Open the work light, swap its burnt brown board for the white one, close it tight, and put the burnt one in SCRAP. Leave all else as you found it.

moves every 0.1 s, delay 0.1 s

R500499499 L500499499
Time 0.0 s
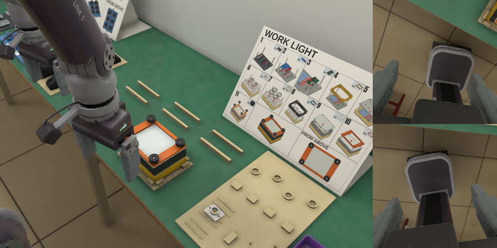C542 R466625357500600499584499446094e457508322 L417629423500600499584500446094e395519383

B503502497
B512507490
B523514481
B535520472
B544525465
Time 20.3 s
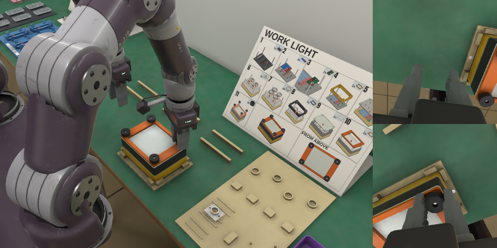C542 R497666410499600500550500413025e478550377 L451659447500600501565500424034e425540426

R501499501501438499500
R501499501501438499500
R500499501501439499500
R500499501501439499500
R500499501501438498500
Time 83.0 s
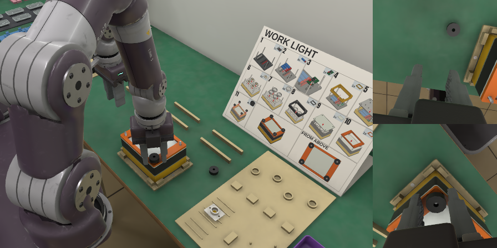C542 R481666397500600500400500506035e470544372 L449660448500600500566500425034e424540428

hold
R500499499500502500500
hold
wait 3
R499500499
R499500498
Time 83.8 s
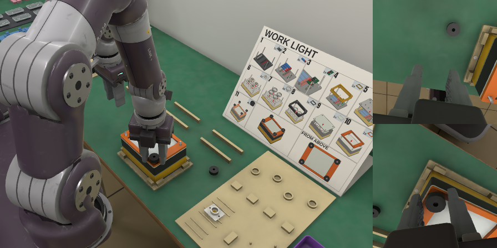C542 R481666397500600500401500517035e470544372 L449660448500600500566500425034e424540428

hold
hold
hold
R499499500501475499481
R499499500501450499500
R499499499500440499500
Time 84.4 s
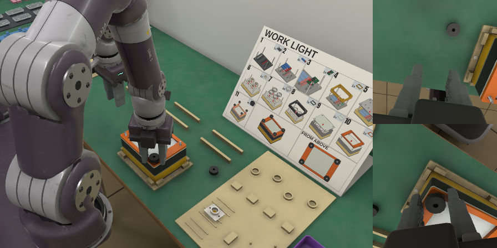C542 R481666396500600500400500504026e470544372 L449660448500600500566500425034e424540428

R500499499500439499500
R500499499500438499500
R500499499500438499500
R500499499500439499500
R500499499500439499500
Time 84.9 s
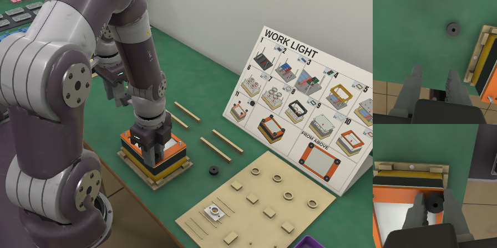C542 R481666396499600500452500412025e470544371 L449660448500600500566500425034e424540428

R500499499501438499500
R500499499501438499500
R500499499501439499500
R500499499501439499500
R500499499501439499500
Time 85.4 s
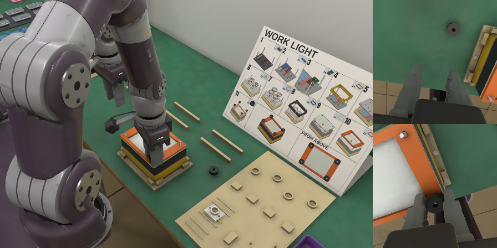C542 R481666396499600500558500419025e470544371 L448660448500600500566500425034e424540428

R500499499501438499500
R500499499500438499500
R500499499500439499500
R500499499500439499500
R500499499501438498500
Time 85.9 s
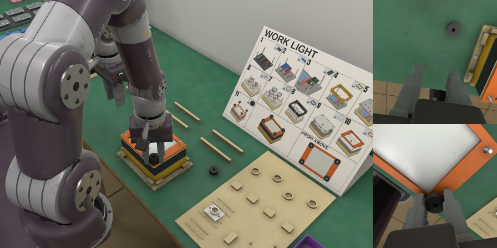C542 R481666396499600500596501528025e470544371 L449660448500600500566500425034e424540428

R500499499501438498500
R500499499501438498500
R500499499500439498500
R500499499500439499500
R500499499501438499500
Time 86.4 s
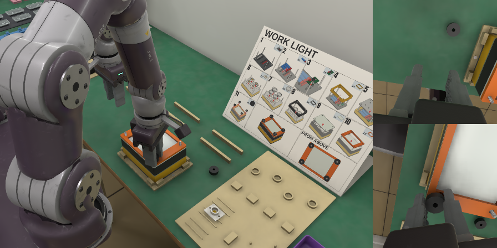C542 R481666396500600500527500596025e470544371 L449660448500600500566500425034e424540428

R500499499501438499500
R500499499501439499500
R500499499501447499510
R500499499501488500500
R499499499500534500500
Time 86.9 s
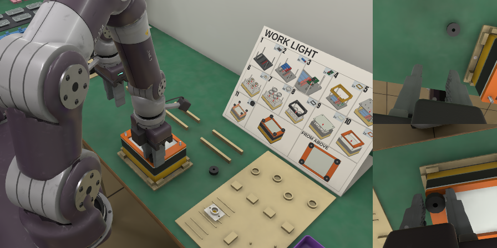C542 R481666396500600500428500569035e469544371 L449660448500600500566500425034e424540428

R499500499500557500500
R499500499500561500500
R500499499501562501500
R500499499501562501500
R500499499500562501500
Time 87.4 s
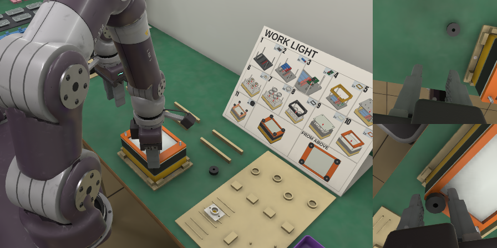C542 R481666396500600501507499600035e469544371 L449660448500600500566500425034e424540428

R499499499500562501500
R499499500500561501500
R499500500500561501500
R499500499499561501500
R499499498500561501500
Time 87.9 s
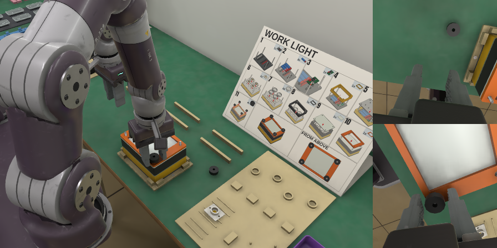C542 R481666396500600501596500526035e470544371 L449660448500600500566500425034e424540428

R500499499500561500500
R500499499500562500500
R499499499500562501500
R499499499500562501500
R500499499500561501500
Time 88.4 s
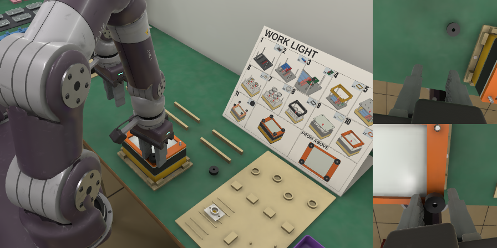C542 R481666396500600500573500432035e470544371 L449660448500600500566500425034e424540428

R500499500501561501500
R499500499501561500500
R499500499500561500500
R499499499500561501500
R500499500500562501500
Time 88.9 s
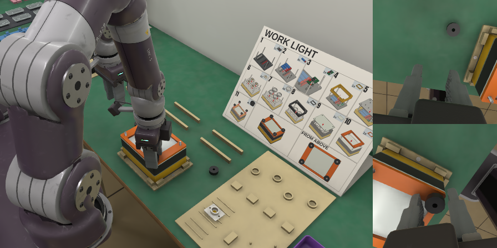C542 R481666396500600500471500404035e470544371 L449660448500600500566500425034e424540428

R500499499500562501500
R499499499500561500500
R499499499500561500500
R499500499501553500481
R500500499501512500500
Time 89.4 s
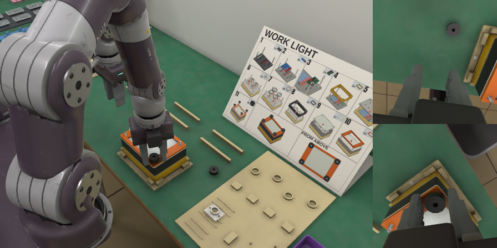C542 R481665396500600500401500485035e470544372 L449660448500600500566500425034e424540428

R500499499500466500500
R500499499500443499500
R500499499500438499500
R500499499500438499500
R500499499500438499500
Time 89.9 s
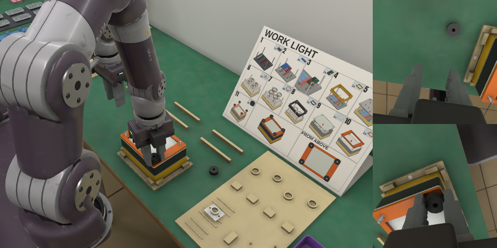C542 R481666396500600500426500433025e470544371 L449660448500600500566500425034e424540428

R500499499500438499500
R500499499500438499500
R500499499501439499500
R500499499501439499500
R500499499501439499500
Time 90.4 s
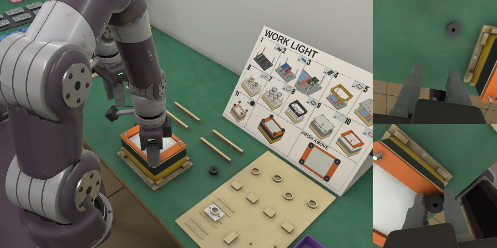C542 R481666396499600500517500402025e470544371 L449660448500600500566500425034e424540428

R500499499501438499500
R500499499501438499500
R500499499501439499500
R500499499500439499500
R500499499500438499500
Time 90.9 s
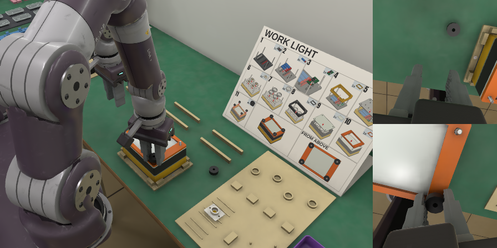C542 R481666396500600500596501473025e470544371 L449660448500600500566500425034e424540428

R500499499501438499500
R500499499501439499500
R500499499500439498500
R500499499500438498500
R500499499501438499500
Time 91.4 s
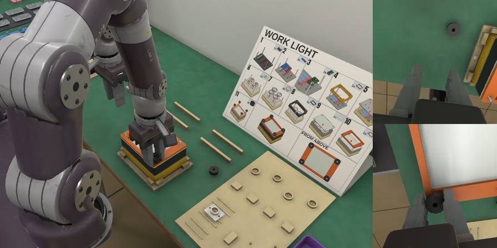C542 R481665396499600500566501575025e470544371 L449660448500600500566500425034e424540428

R500498499501439499500
R499497499501439499500
R499497499500439499500
R500498499500439499500
R500498499500443499500
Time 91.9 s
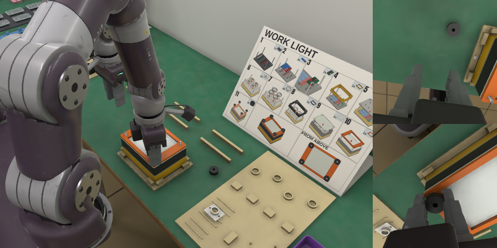C542 R481665396500600500451500587025e469543370 L449660448500600500566500425034e424540428

R499498499500463500500
R499498499500486500500
hold
hold
R503490499500521500500 L508498494
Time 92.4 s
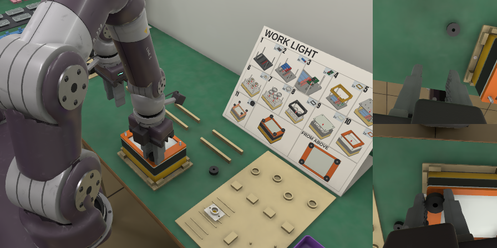C542 R481664396500600500418500558025e469543370 L449660448500600500566500425034e424540428

R507482499500541500500 L518497489
R514484499500550501500 L529495483
R521493499500551501500 L537494479
R525498499500551500500 L541494478
R526499499500551500500 L539494479
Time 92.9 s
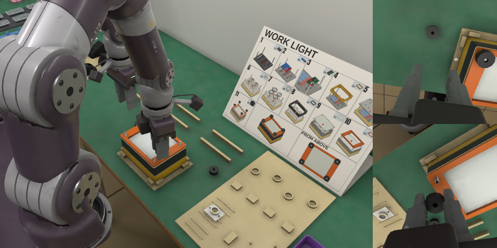C542 R486659396499600501472499596025e471540366 L460658442500600500566500425034e430541423

R525499499500551500500 L531495482
R524499500500551500500 L521496487
R523501499499551500500 L511498493
R523502500500551500500
R522504500500551500500
